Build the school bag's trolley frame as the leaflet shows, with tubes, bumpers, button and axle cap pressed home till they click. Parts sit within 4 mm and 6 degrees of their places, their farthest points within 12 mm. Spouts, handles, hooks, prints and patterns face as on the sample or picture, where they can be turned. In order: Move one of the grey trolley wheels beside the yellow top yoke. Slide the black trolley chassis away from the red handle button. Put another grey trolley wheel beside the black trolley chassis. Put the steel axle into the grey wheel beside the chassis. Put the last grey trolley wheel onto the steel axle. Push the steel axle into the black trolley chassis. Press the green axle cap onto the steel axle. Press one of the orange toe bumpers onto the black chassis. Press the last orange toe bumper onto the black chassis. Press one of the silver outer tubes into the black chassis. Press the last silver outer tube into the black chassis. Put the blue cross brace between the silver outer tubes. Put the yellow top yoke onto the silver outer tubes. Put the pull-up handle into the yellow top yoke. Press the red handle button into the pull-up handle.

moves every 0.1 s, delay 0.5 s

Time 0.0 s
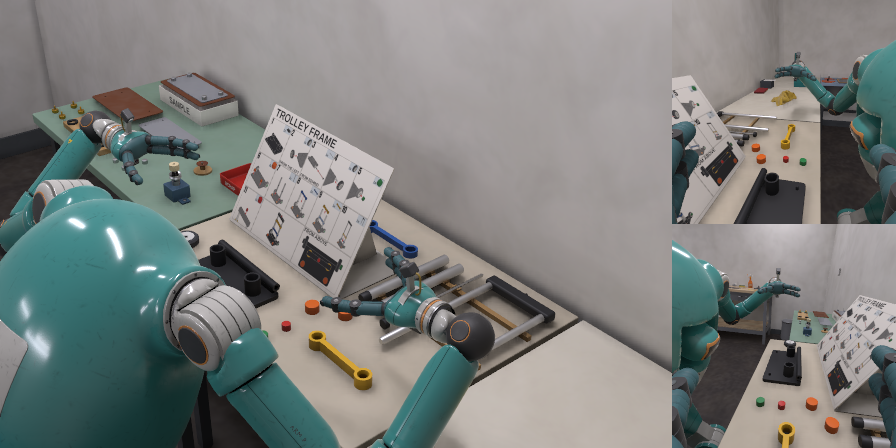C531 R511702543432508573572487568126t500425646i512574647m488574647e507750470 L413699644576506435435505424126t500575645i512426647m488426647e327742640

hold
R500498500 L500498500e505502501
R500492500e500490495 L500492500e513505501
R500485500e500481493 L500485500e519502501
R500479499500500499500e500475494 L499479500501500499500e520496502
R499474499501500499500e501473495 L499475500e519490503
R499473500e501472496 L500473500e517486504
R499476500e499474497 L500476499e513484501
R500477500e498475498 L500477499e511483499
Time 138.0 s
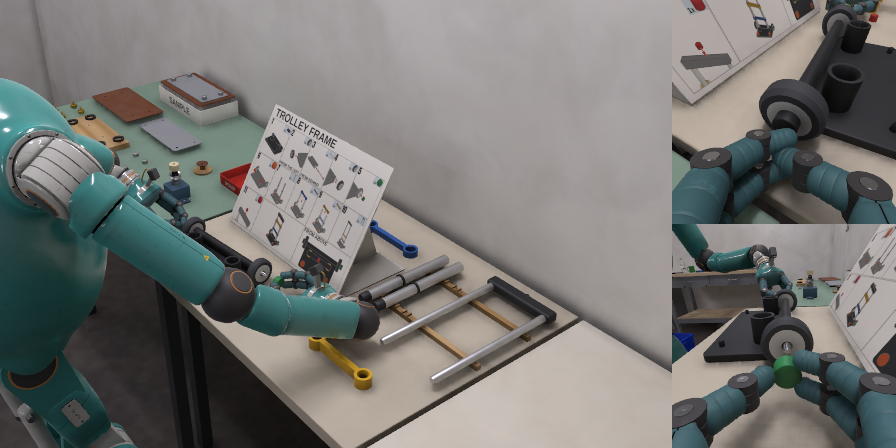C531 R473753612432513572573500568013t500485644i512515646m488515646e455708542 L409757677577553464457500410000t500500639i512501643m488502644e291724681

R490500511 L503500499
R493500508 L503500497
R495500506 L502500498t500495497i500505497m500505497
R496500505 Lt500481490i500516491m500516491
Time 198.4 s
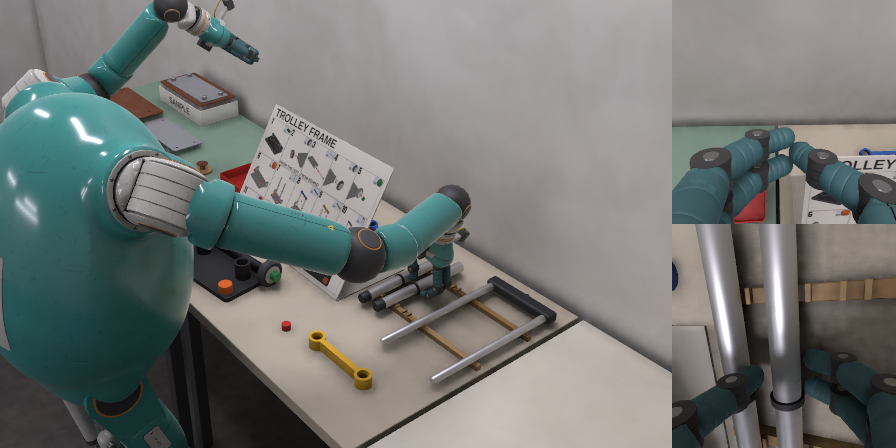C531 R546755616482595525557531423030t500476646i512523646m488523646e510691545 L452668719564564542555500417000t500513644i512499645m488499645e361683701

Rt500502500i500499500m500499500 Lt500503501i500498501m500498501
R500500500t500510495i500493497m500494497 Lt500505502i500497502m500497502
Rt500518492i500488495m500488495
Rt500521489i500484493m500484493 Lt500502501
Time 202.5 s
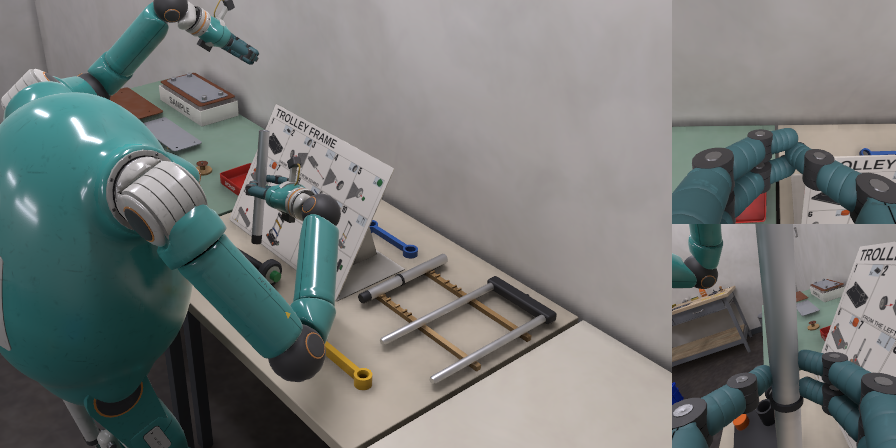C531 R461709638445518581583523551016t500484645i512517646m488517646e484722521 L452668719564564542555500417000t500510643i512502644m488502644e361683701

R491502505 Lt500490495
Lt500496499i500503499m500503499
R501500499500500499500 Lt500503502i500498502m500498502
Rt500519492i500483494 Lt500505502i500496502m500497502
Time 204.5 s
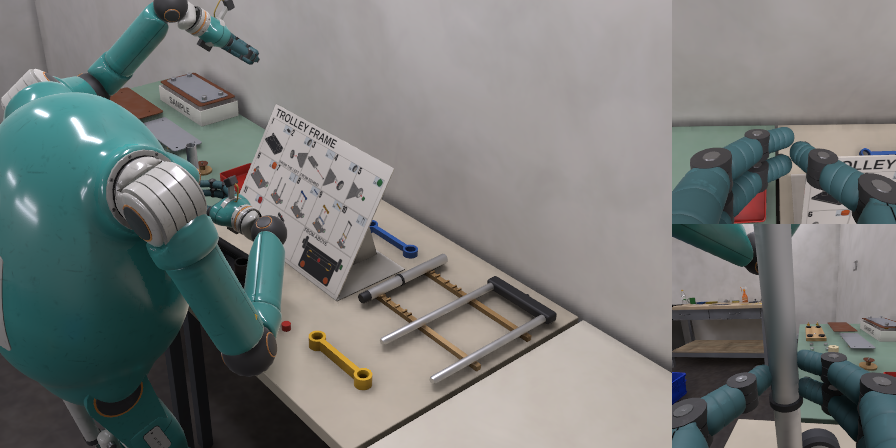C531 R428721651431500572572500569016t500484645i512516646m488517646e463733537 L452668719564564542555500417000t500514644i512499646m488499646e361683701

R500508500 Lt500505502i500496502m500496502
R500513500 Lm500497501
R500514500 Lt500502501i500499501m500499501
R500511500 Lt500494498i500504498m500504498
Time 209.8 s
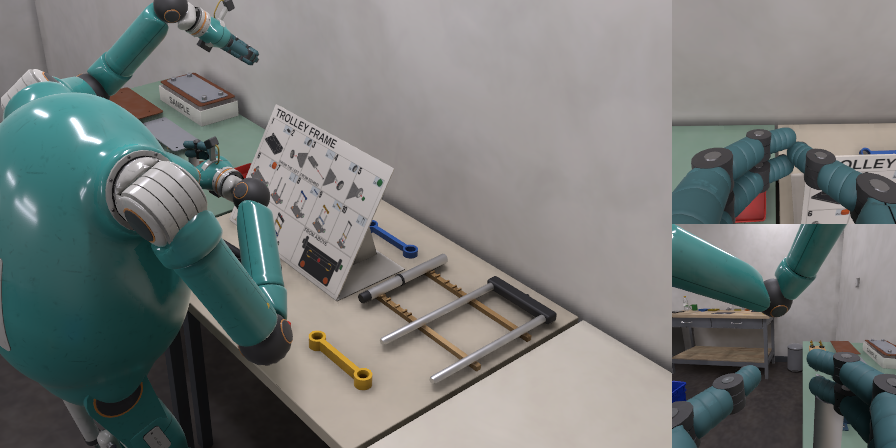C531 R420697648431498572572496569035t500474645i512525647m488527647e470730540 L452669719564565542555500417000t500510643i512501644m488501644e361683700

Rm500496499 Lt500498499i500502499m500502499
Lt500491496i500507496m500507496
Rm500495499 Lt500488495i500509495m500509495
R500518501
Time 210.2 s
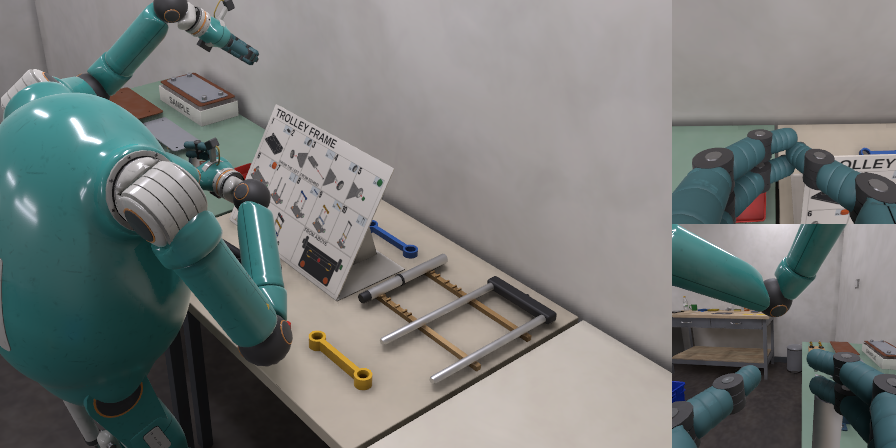C531 R421697648431497572572496569035t500474645i512525647m488527647e470730540 L452669719564564542555500417000t500511644i512501645m488501645e361683700

Lt500496499i500503499m500503499
Rm500494499 Lt500504501i500498501m500498501
Lt500505502i500497502m500497502
hold
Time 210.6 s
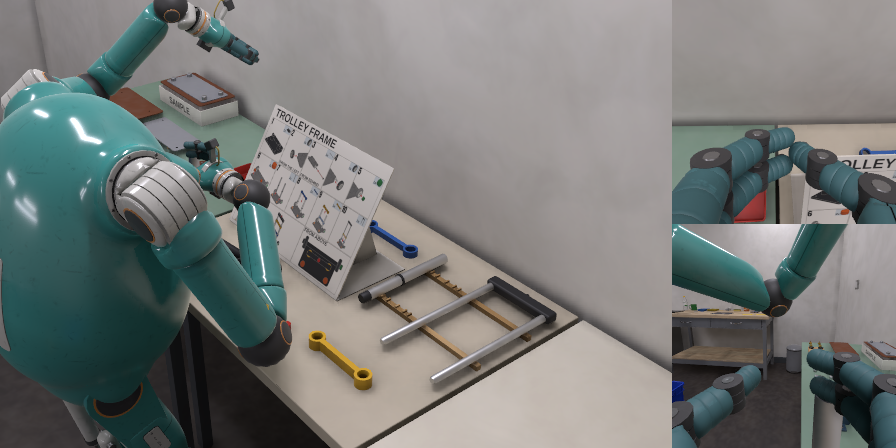C531 R421697648431497572572495569035t500474645i512525647m488527647e470730540 L452669719564565542555500417000t500511643i512501645m488501645e361683700

Rm500493499 Lt500502501i500499501m500499501
R500515501 Lt500494498i500504498m500504498
R500507501 Lt500488494i500509495m500509495
R501498501m500493499
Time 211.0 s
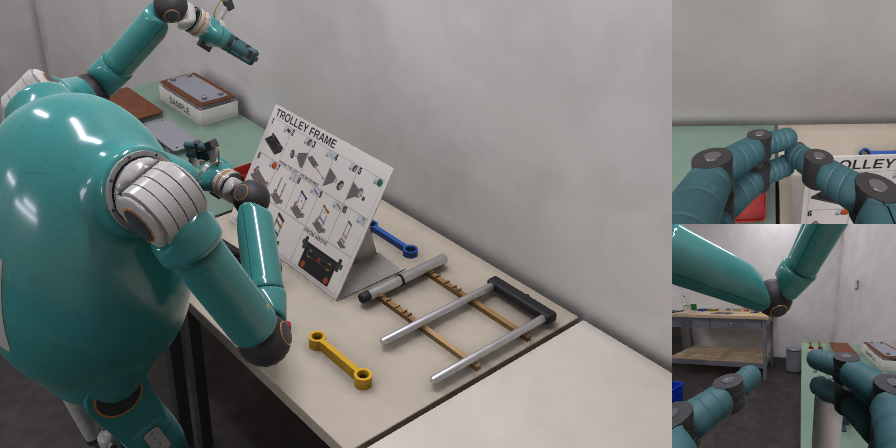C531 R421697648431497572572495569035t500474645i512525647m488527647e470730540 L452669719564564542555500417000t500510643i512501644m488501644e361683701

R504490502 Lt500493497i500506497m500506497
R508487504 Lt500500501i500501500m500501500
R515490507m500501500 Lt500505502i500496502m500496502
R518504509m500504500
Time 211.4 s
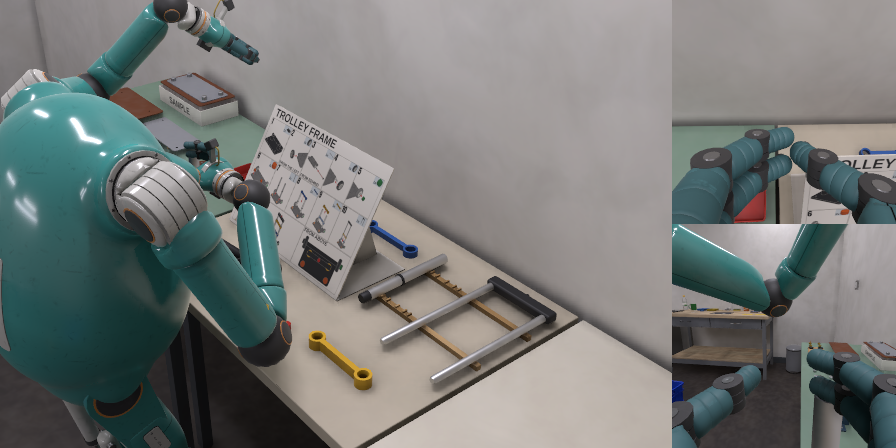C531 R421697648431497572572495569035t500474645i512525647m488527647e470730540 L452669719564564542555500417000t500512644i512500645m488500645e361683701

R512523506m500505501
R505539503e484510488 Lt500498499i500502499m500502499
R501545501 Lt500491496i500507496m500507496
R499546501m500501500 Lt500488495i500509495m500509495
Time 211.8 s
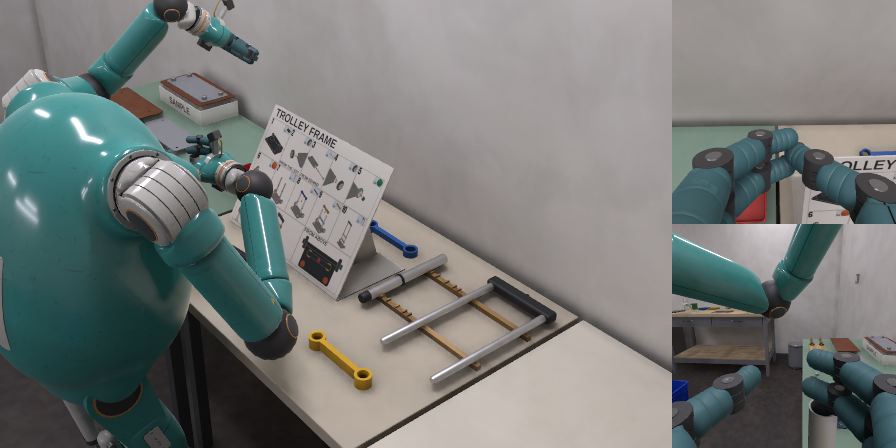C531 R422693649431500572572499569032t500474645i512525647m488521646e473729543 L452668719564564542555500417000t500509643i512502644m488502644e361683701

R500547501
R500543500 Lt500496499i500503499m500503499
R499535500 Lt500504501i500498501m500498501
R500525500 Lt500505502i500497502m500497502
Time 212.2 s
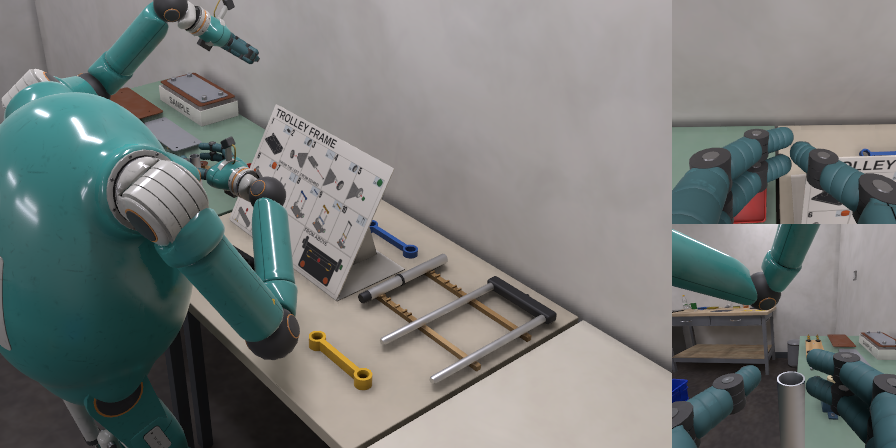C531 R428702651431500572572500569034t500474645i512525647m488525647e471729541 L452668719564564542555500417000t500513644i512499646m488499646e361683701

R500513500
Lt500502501i500499501m500499501
Lt500494498i500504498m500504498
Lt500488494i500509495m500509495
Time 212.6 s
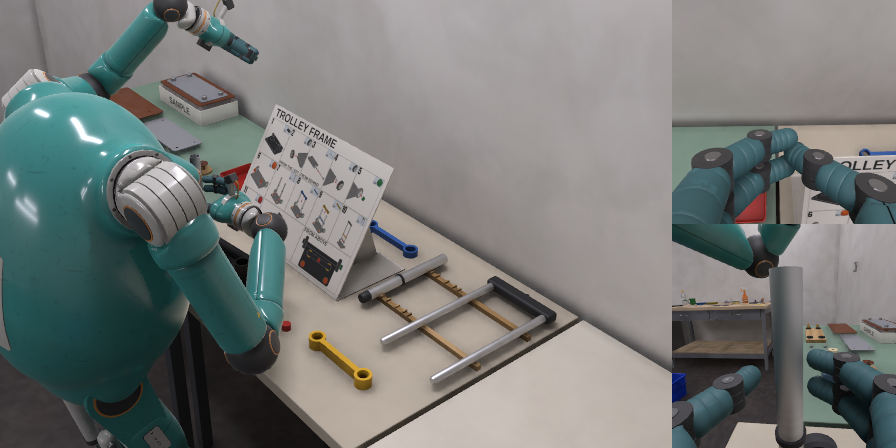C531 R428721651431499572572500569034t500474645i512525647m488525647e464733537 L452668719564564542555500417000t500509643i512502644m488502644e361683701

Rt500505500i500495500m500495500
Lt500493497i500506497m500506497
Ri500495500m500495500 Lt500500501i500501500m500501500
Rt500505500i500499500m500495500 Lt500505502i500497502m500497502
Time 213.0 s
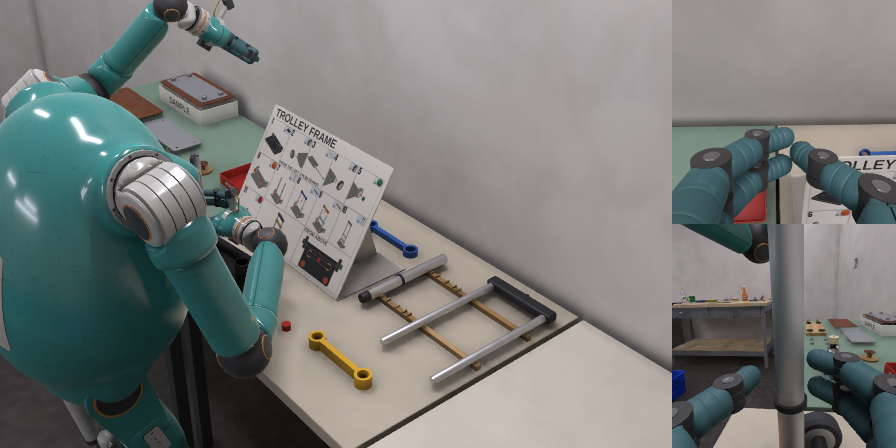C531 R428728651431499572572500569034t500474645i512525647m488526647e461734536 L452668719564564542555500417000t500513644i512499646m488499646e361683701

Rt500505500m500499500
hold
Rt500505500 Lt500501500i500499500m500499500
Rt500505500 Lt500494497i500504497m500504497
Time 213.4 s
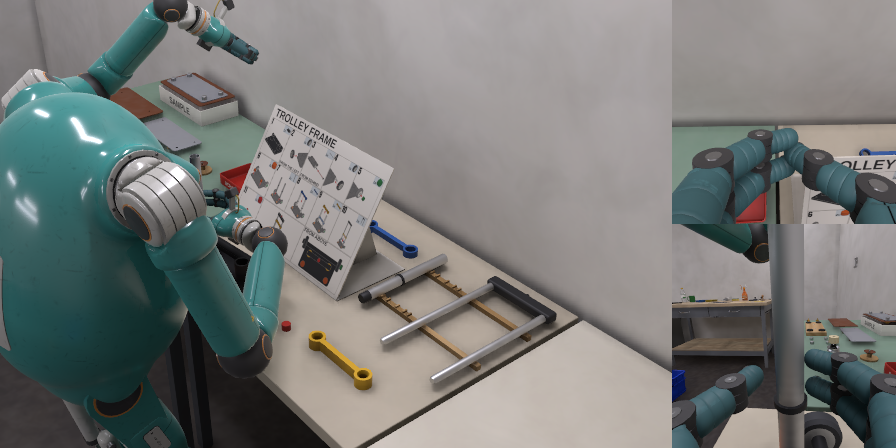C531 R428728651431500572572500569029t500477645i512523647m488523647e461734536 L452668719564564542555500417000t500509642i512502644m488502644e361683701

Lt500488495i500509495m500509495
Rt500505500 Lt500489495
Rt500504498i500495498m500494498 Lt500493497i500506497m500506497
Rt500510496i500489497m500489497 Lt500499500i500501500m500501500
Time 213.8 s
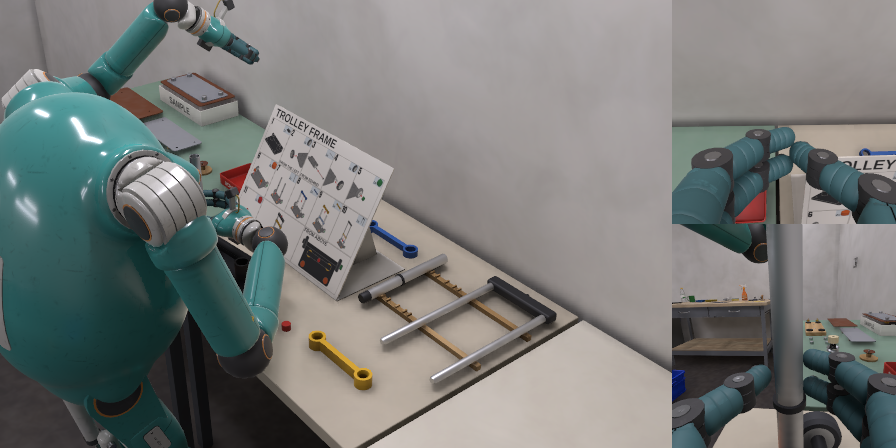C531 R428728652431500572572500569023t500482645i512522647m488522647e461734536 L452668719564564542555500417000t500513644i512500646m488500646e361683701

Rt500515492i500485495m500484495 Lt500505502i500496502m500496502
hold
Rt500516492i500486495
Lt500498499i500502499m500502499
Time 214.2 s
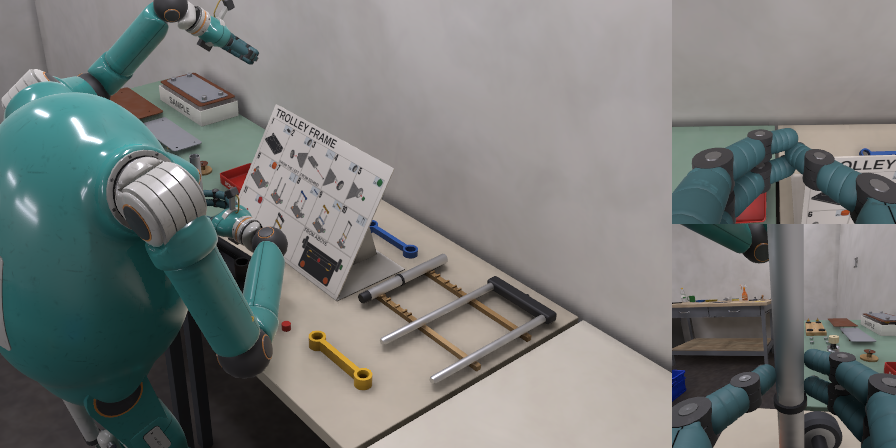C531 R428728651431500572572500569018t500487646i512522647m488522647e461734536 L452668719564564542555500417000t500509642i512502644m488502644e361683701

Rt500515493 Lt500491496i500507496m500507496
Ri500486496 Lt500488494i500509495m500509495
hold
R500500500 Lt500497499i500502499m500502499
R500498500 Lt500504502i500497502m500497502
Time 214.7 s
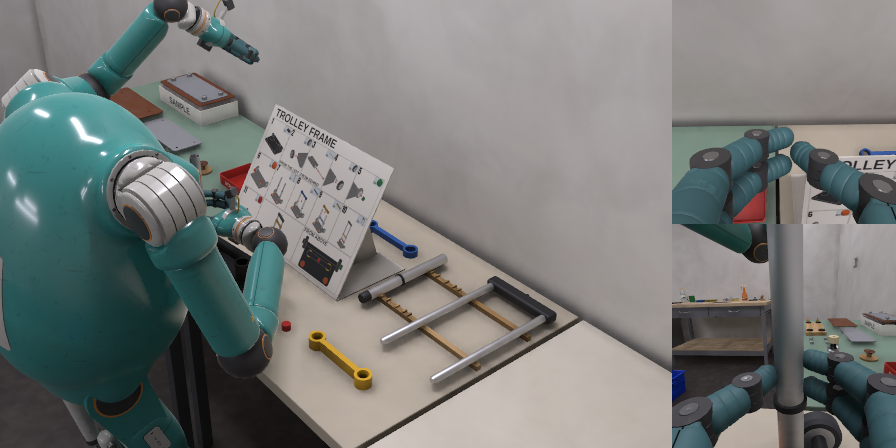C531 R428728652431500572572500569016t500488645i512521646m488520647e461734536 L452668719564564542555500417000t500514644i512499645m488499645e361683701

R500496500 Lt500505502i500496502m500496502
R500495500
R500495500 Lt500501500i500499500m500499500
R500496500 Lt500494498i500505498m500505498
Lt500488495i500509495m500509495
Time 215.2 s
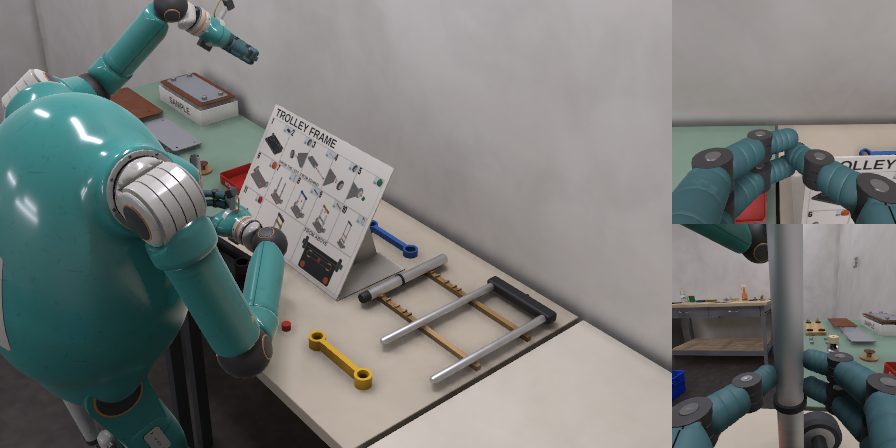C531 R428728652431500572572500569016t500488645i512521647m488520647e461734536 L452668719564564542555500417000t500510642i512502644m488502644e361683701

Li500509496m500509496
Lt500493497i500506497m500506497
R499500500 Lt500500501i500501500m500501500
R499503500 Lt500505502i500496502m500496502
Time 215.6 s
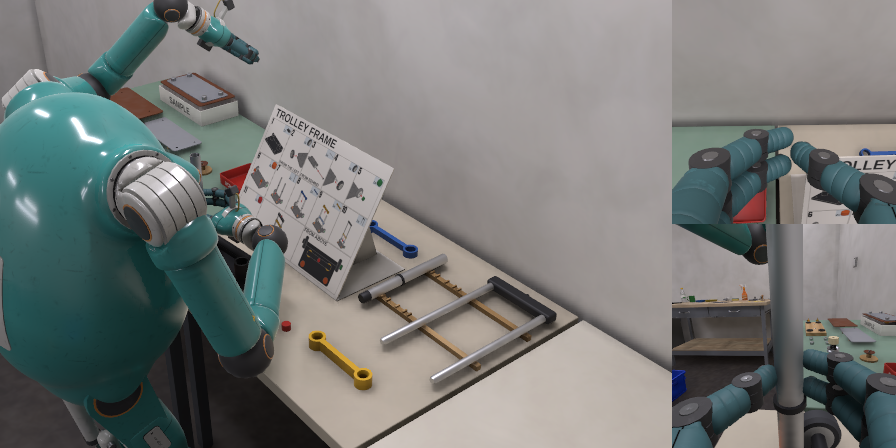C531 R428727651431500572572500569016t500488645i512521647m488520647e462734536 L452668719564564542555500417000t500513644i512499645m488499645e361683701

R499505500
R500504500
Lt500498499i500502499m500502499
Lt500491496i500507496m500507496
Lt500488494i500509495m500509495
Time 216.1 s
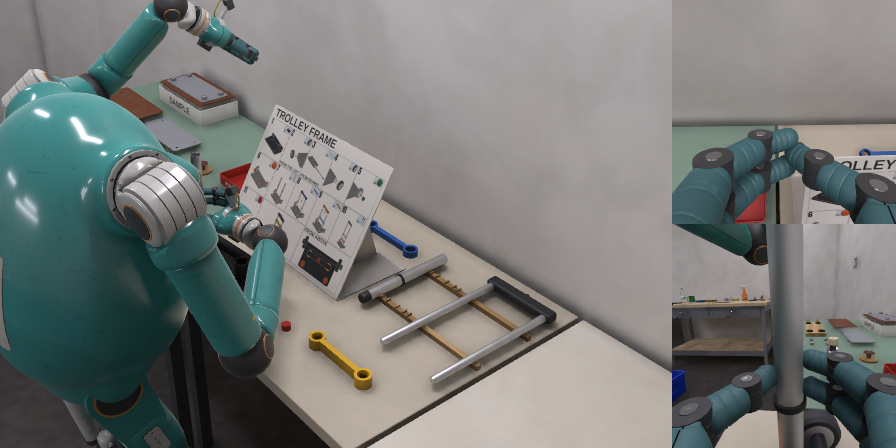C531 R428726651431500572572500569016t500488645i512521647m488520647e462734536 L452668719564564542555500417000t500510643i512502644m488502644e361683701

Rt500512495i500490497m500489497
Rt500504498i500497499m500496499 Lt500497499i500502499m500502499
Rt500499500i500501500m500501500 Lt500504502i500497502m500497502
Rt500498500i500502500m500502500 Lt500505502
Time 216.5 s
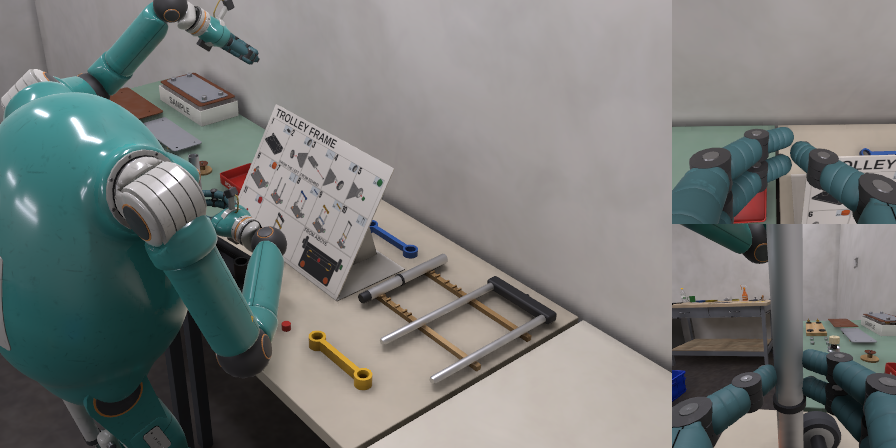C531 R427728652431499572572500569016t500487645i512520647m488520647e461734537 L452668719564564542555500417000t500513644i512499646m488499646e361683701

Rt500497500i500503500m500504500
Rt500497500i500504500m500504500 Lt500500501i500500499m500500499
Rt500486500i500510500m500509500 Lt500493497i500505497m500505497
Ri500506500m500506500 Lt500488494i500509495m500509495
R500500500t500490500i500503500m500503500 Lt500489495
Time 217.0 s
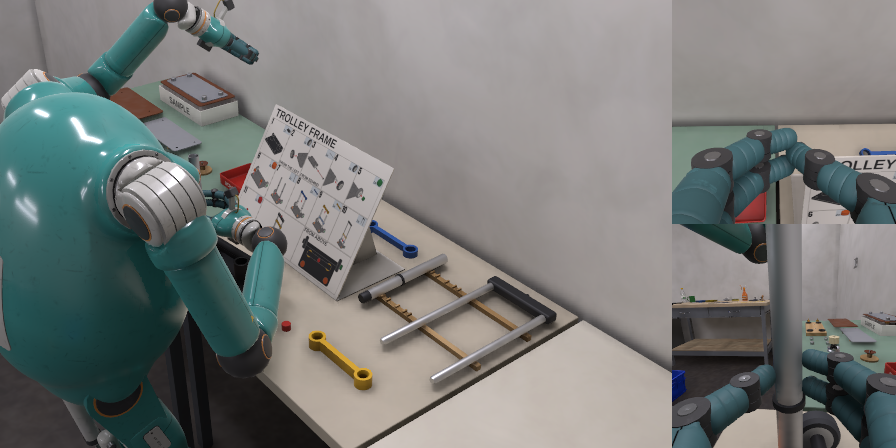C531 R428728652431499572572500569019t500485645i512521647m488521647e461734536 L452669719564564542555500417000t500511643i512501645m488501645e361683701

Lt500497499i500502500m500502500
Lt500504502i500497502m500497502
Lt500505502i500496502m500496502
R501500499
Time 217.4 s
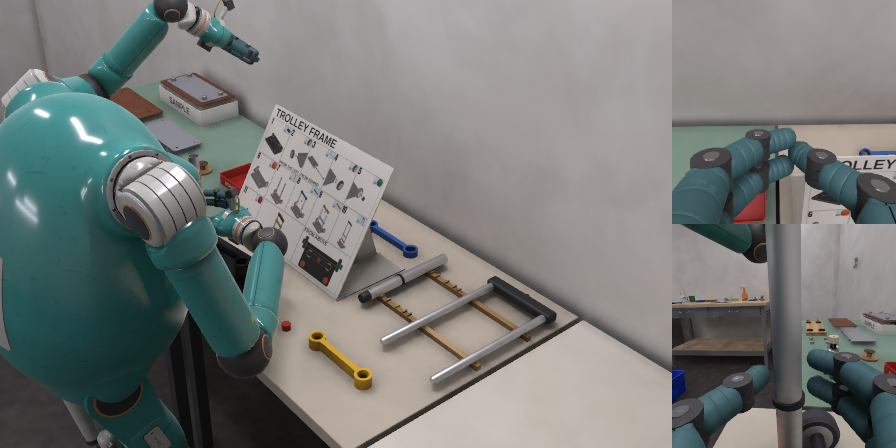C531 R428728651431500572572500569032t500478646i512527647m488527647e461734536 L452669719564564542555500417000t500511643i512501644m488501644e361683701

R505499495 Lt500499500i500499500m500499500
R510499490 Lt500492496i500505497m500505497
R512499487 Lt500487494i500509495m500509495
R512498487 Lt500490495
R512498488 Lt500494498i500505498m500505498
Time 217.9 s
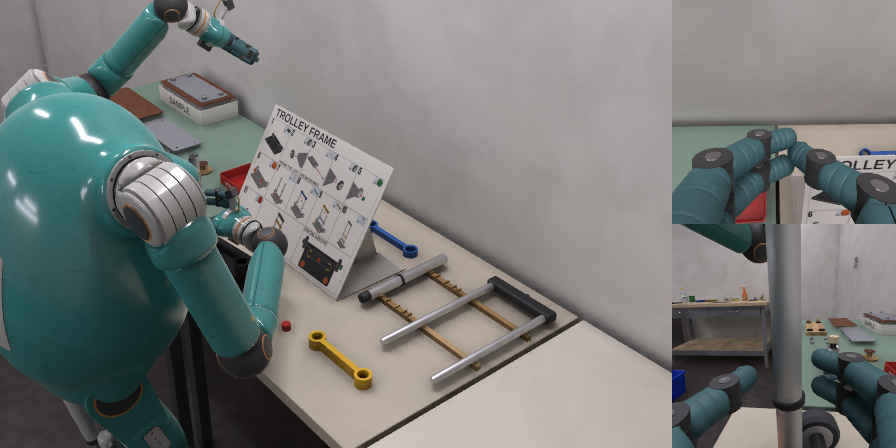C531 R428728651431500572572500569041t500471646i512529647m488528647e461734536 L452669719564564542555500417000t500512644i512500645m488500645e361683701

R511498489 Lt500501501i500500501m500500501
R506499494 Lt500505502i500497502m500497502
R502500498
R500500500
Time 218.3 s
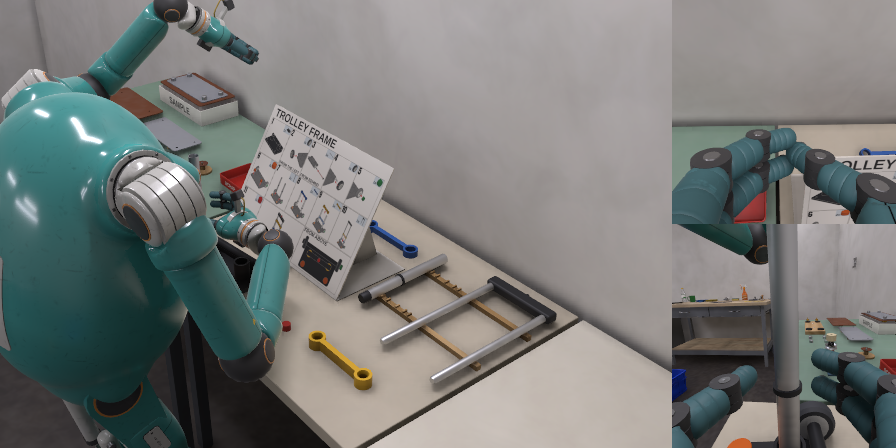C531 R431727648431500572572500569041t500471646i512529647m488528647e462734533 L452668719564564542555500417000t500509643i512501644m488501644e361683701

Lt500499500i500500499m500500499
R501500499499500500500t500504500i500495500m500495500 Lt500493497i500505497m500505497
R507500495495503501500t500504499i500497499m500496499 Lt500488494i500509495m500509495
R515501490492506502500t500511497i500492498m500491498
